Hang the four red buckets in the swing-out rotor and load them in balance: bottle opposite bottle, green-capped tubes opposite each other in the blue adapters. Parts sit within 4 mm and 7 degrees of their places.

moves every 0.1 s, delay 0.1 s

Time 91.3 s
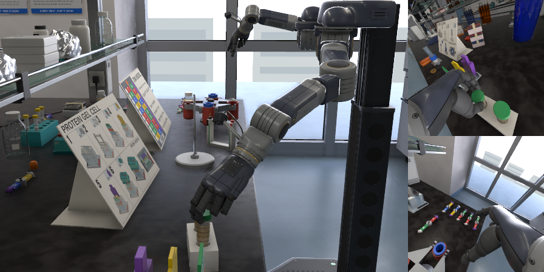C517 R530560809469595508496490599096t515488623i524606624m506606625r490540566l479539560e625529784 L496609465466593513553508584026t515475624i524434625m506433625r490460564l479461558e582550535

L501496501t505458481i497523491m499522490r500500497l501499497
Lt505459481
Lr500500497l500500498
Ll500500498
L501497500r500499497l500500498
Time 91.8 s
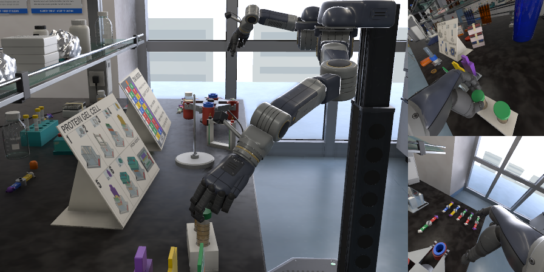C517 R530560809469595508496490599096t515488623i524606624m506606625r490540566l479539560e625529784 L496608465466593513553508584025t515474624i526435625m507434625r490460560l479460554e582550535

L501488500
L501478501r500499498l500499498e506485496
L501471501
L502466501
L502460504500502500500r499499499l500499499
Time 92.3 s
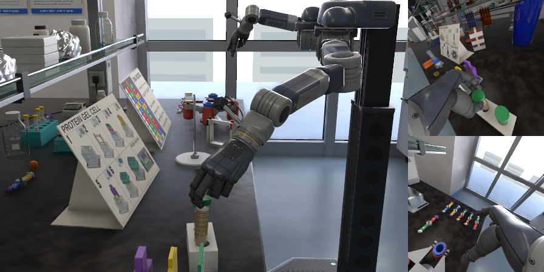C517 R530560809469595508496490599096t515488623i524606624m506606625r490540566l479539560e625530784 L496598465466593513553508584025t515474624i526435625m507434625r490459557l479459551e584545534

L502456509500505500500
Re499499500 L504455519500507500500e519474497
L505457530500508500500t506458480r500498499e526472498
L507466540500508500500e532476500
L508475548500508501500e533478501
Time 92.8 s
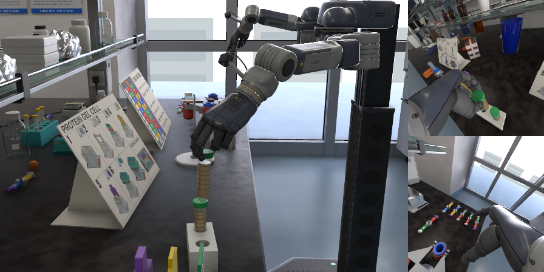C517 R530560809469595508496490599096t515488623i524606624m506606625r490540566l479539560e625529784 L497576475468593516562508578025t515474624i526435625m507434625r490457556l478458551e593531532

L508483551501507500500e531479504
L508489553501507500500e527482505
L508494554501507500500e524484506
L508497554501506500500e521486506
L508499554501506500500e519497504
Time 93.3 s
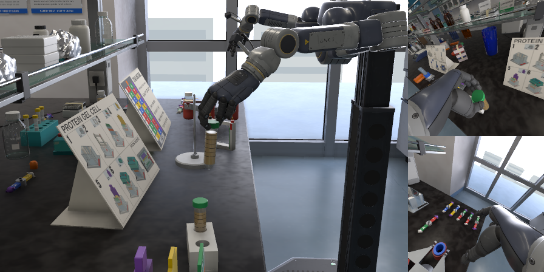C517 R530560809469595508496490599096t515488623i524606624m506606625r490540566l479539560e625530784 L501569504470593520571508570025t516474624i526435625m507434625r490457556l478458551e610520534

L508500555501506500500e517507502
L508500554500506500500e514507502
L508499553500506500500e512505502
L508499553501506500500e508506501
L508499554501506500500e505501501
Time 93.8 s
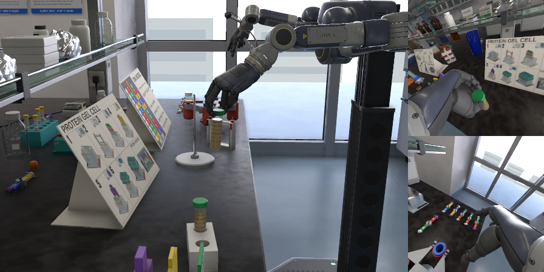C517 R530560809469595508496490599096t515488623i524606624m506606625r490540566l479539560e624529784 L505569534472593523578508562025t516474624i526435625m507434625r490457556l478458551e619520536

L508500554500506500500e502502500
L509500553500506500500e499509498
L508499553501506500500e493504498
L508499553501506500500e490496498
L508500554500506500500e483492498
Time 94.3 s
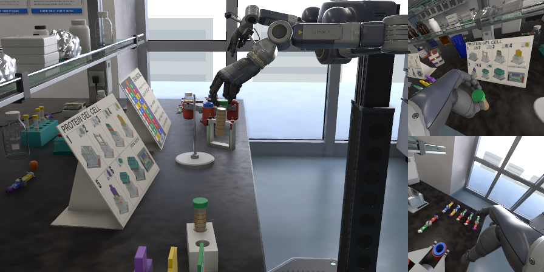C517 R530560809469595508496490599096t515488623i524606624m506606625r490540566l479539560e624529784 L510569564475593526585508553025t516474624i526435625m507434625r490457556l478458551e619522536

L507500554500506500500
L506500554501506500500e469507493
L505500553501506500500e460509494
L503499553500506500500e452498497
L503499553500506500500
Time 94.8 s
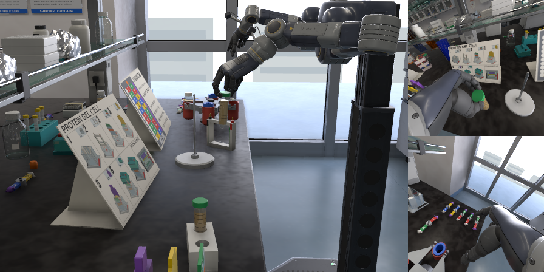C517 R530560809469595508496490599096t515488623i524606624m506606625r490540566l479539560e624529784 L512569595478593529590508543025t516474624i526435625m507434625r490457556l478458551e605522533

L502500554500506500500e436502507
L501500554500506500500e431506513
L500499554501506500500e430511520
L499499554501506500500t506458480i495523491m498521491e431509530
L499500554500507499500e434512538
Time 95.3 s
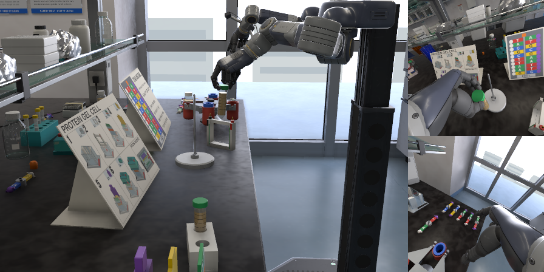C517 R530560809469595508496490599096t515488623i524606624m506606625r490540566l479539560e625529784 L512569625481593531594508533025t516474624i526435625m507434625r490457556l478458551e569523539

L498500553500507500500e442509544
L496499554500506500500e450500546
L496499553500506500500e458497550
L496499553500507500500e466497549
L496499553500507500500e472497548
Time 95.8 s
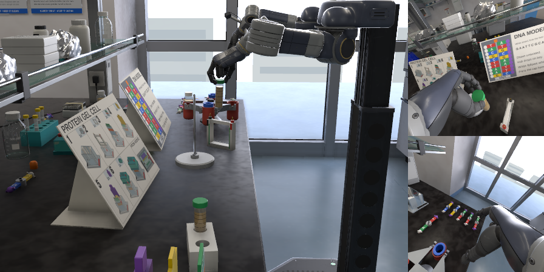C517 R530560809469595508496490599096t515488623i524606624m506606625r490540566l479539560e625529784 L510569655486593533597508521024t518474624i525435625m505435625r490457556l478458551e539525563

L495499553501506501500e477498548
L495499552501506501500e482500547
L495499552501507500500e486502545
L495499552501507500500e490502547
L495499552500506501500t502458480m500519492e493501547
